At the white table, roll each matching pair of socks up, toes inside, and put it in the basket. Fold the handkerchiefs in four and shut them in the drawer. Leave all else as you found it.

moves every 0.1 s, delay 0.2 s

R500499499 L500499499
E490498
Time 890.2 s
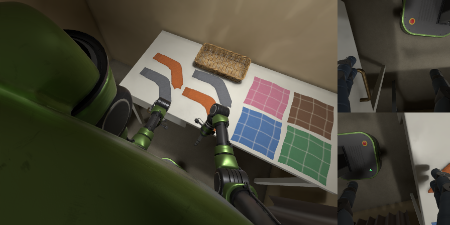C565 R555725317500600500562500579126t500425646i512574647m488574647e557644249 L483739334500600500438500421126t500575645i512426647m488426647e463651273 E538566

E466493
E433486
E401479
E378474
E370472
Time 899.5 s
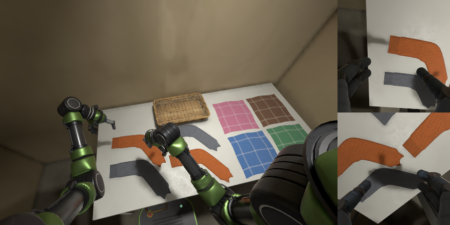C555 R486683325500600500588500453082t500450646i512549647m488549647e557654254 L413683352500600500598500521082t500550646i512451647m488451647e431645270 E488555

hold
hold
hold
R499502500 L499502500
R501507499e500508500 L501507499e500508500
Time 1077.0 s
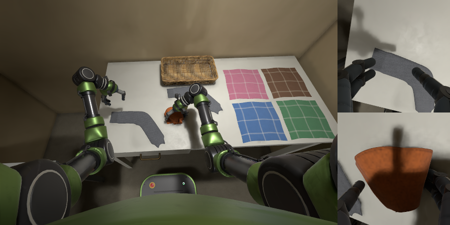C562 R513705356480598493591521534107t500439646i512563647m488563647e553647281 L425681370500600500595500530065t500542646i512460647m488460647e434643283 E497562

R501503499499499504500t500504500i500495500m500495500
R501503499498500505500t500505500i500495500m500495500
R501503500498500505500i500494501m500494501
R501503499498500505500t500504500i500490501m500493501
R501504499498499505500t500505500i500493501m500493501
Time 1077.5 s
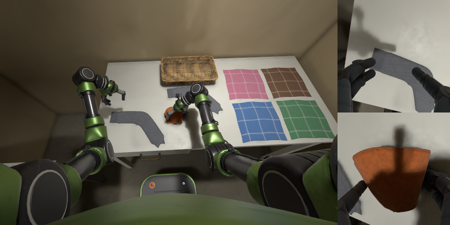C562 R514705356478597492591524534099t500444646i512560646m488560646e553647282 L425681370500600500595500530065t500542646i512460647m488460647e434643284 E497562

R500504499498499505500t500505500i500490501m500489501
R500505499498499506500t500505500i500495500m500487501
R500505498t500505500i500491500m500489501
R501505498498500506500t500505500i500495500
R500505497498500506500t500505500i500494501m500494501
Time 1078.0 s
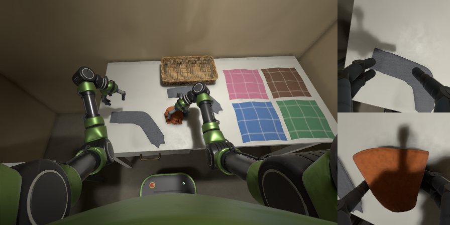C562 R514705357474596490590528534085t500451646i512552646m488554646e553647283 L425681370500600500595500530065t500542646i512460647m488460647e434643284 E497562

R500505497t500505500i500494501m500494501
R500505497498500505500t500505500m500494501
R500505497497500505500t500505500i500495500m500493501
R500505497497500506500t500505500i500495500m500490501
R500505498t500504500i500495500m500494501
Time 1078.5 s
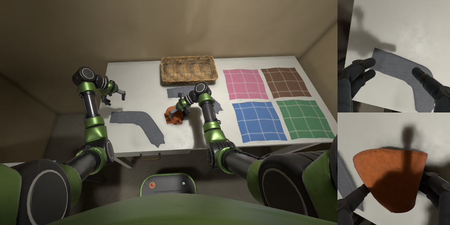C562 R515705357469595489588532533070t500458646i512545647m488547646e554646284 L425681370500600500595500530065t500542646i512460647m488460647e434643284 E497562

R500505498498500505500t500505500i500495501m500495501
R500504498498500505500t500504500i500495501m500495501
R500504497498499505500t500505500i500495501m500495501
R500504497498499505500t500505500i500495501m500495501
R500504498498500505500t500505500i500495500m500495500
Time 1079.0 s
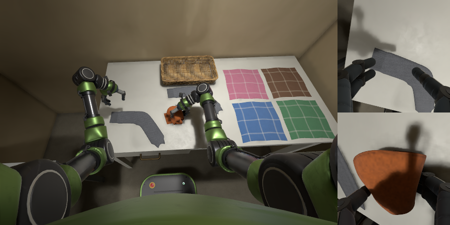C562 R515706357464593487587538533056t500465646i512538646m488537646e555646285 L425681370500600500595500530065t500542646i512460647m488460647e434643284 E497562

R500504498498500504500t500505500i500495500m500495500
R501504498498500504500t500505500i500495500m500495500
Ri500496501m500496501
R501502498499500503500i500496501m500497501
Rt500504499i500499500m500499500
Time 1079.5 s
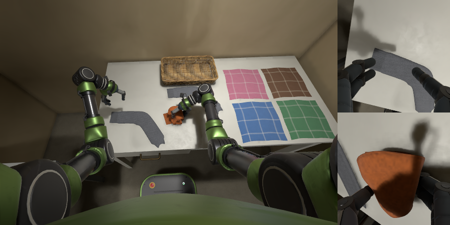C562 R515706357460590485584543532040t500471646i512529646m488529646e556645287 L425681370500600500595500530065t500542646i512460647m488460647e434643283 E497562

Rt500508498i500497499m500496499
Rt500508498i500497499m500496499
Rt500505499i500498500m500498500
Rt500501500
hold
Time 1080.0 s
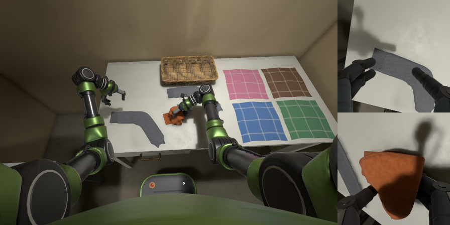C562 R516707357458589484583545532028t500478644i512525645m488524646e556645287 L425681369500600500595500530065t500542646i512460647m488460647e434643283 E497562

Ri500500501
Rt500500501
Rt500499501
hold
Rt500501500
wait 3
R500500499500500499500
R499498499501500496500
R499497499502501493500
R498494499504502490500
R498493498505502487500
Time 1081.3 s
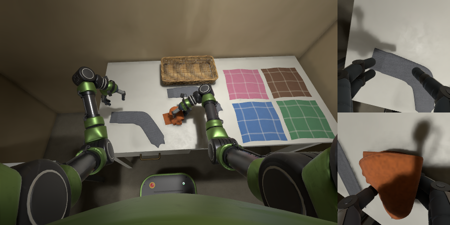C562 R516707357460590484584543532028t500478645i512524646m488523646e556645287 L425681369500600500595500530065t500542646i512460647m488460647e434643283 E497562

R497492498506502485500
R497492498506502484500
R497492498506502484500
R497492498506502484500
R497492498505502483500
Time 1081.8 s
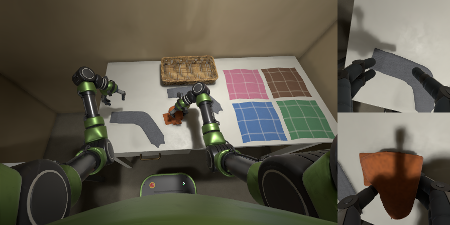C562 R515704357480598493592521532028t500479645i512524647m488523646e553647281 L425681369500600500595500530065t500542646i512460647m488460647e434643283 E497562

R496492498505502483500
R495491498505502483500
R494491497505503484500
R494491497505503484500
R493491497505503484500
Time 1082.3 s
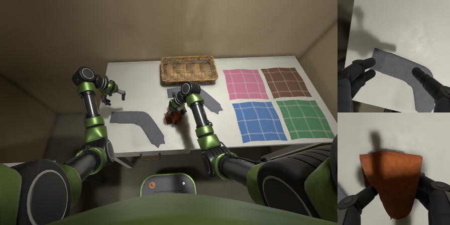C562 R514701356506600501595494529028t500479645i512524647m488523646e550648277 L425681369500600500595500530065t500542646i512460647m488460647e434643283 E497562

R493491497505503483500
R493490497505504483500
R493490498504504484500
R494489498504504486500
R495487499503503487500
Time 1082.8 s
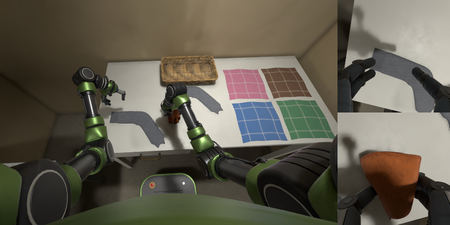C562 R511697356532594508592467523028t500479645i512524647m488523646e546648277 L425681369500600500595500530065t500542646i512460647m488460647e434643283 E497562

R496485500503503488500
R496483501502503490500
R496483501502504490500
R496483502502504491500
R497483502502504491500
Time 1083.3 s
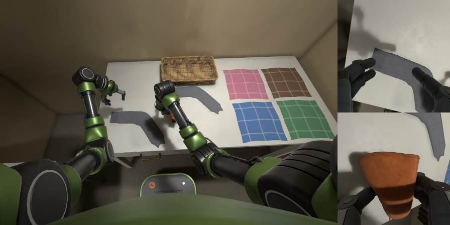C562 R509690356550586509585449516028t500479645i512524647m488523646e540646279 L425681369500600500595500530065t500542646i512460647m488460647e434643283 E497562

R498486501501503493500
R498488500501502494500
R499492500
R500496500500501498500
R501498499
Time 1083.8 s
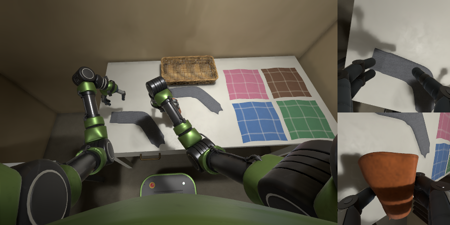C562 R508684357560579509579439511028t500479645i512524647m488523646e536644283 L425681369500600500595500530065t500542646i512460647m488460647e434643283 E497562

R501499499
hold
hold
hold
hold
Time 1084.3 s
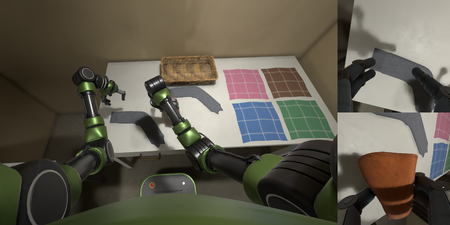C562 R508683357561579508578438511028t500479645i512524647m488523646e535644283 L425681369500600500595500530065t500542646i512460647m488460647e434643283 E497562

hold
hold
hold
R502498500
R503496501
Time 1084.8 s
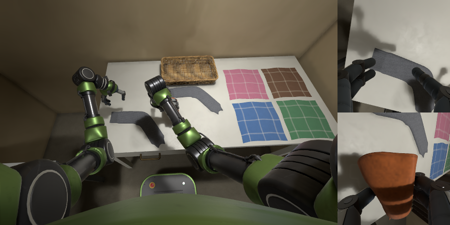C562 R508683357561579508578438511028t500479645i512524647m488523646e535644283 L425681369500600500595500530065t500542646i512460647m488460647e434643283 E497562

R507490506500500501500
R511484511500501503500
R516478517500502504500
R521474521500503504500
R524475526500502504500
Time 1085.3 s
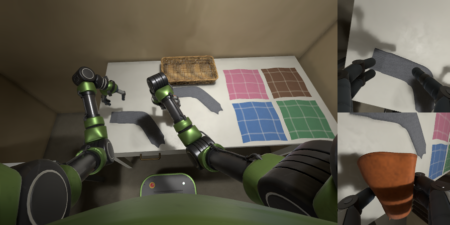C562 R510680360559580508579440510028t500479645i512524647m488523646e535643285 L425681369500600500595500530065t500542646i512460647m488460647e434643283 E497562

R525479529500502503500
R527485532500501502500
R528489534500501501500
R529492536500501501500
R529494536500501501500
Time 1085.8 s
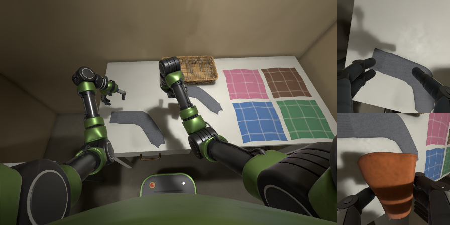C562 R521671373556583505583444508028t500479645i512524647m488523646e537640294 L425681369500600500595500530065t500542646i512460647m488460647e434643283 E497562

R529494536500501501500
R529494536500501501500
R528493536501501501500
R527494534501501501500
R524494530
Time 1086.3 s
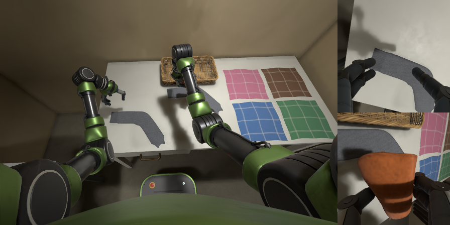C562 R533668389554584504584445507028t500479645i512524647m488523646e540632306 L425681369500600500595500530065t500542646i512460647m488460647e434643283 E497562

R520495523500501501500
R513496515
R507498508
hold
hold
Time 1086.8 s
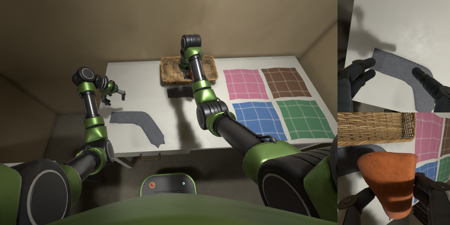C562 R542666401553584503584447505028t500479645i512524647m488523646e544624316 L425681369500600500595500530065t500542646i512460647m488460647e434643283 E497562

R501499499
hold
hold
B501500500
B507500500
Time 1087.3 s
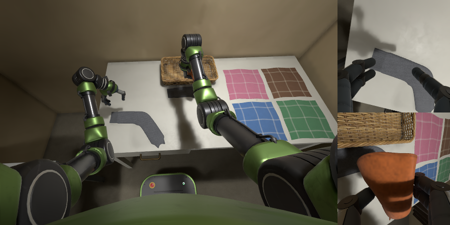C562 R543666402553584503584446505028t500479645i512524647m488523646e544624317 L425681369500600500595500530065t500542646i512460647m488460647e434643283 E497562

B517500500
B527500500
B535500500
B542500500
B546500500
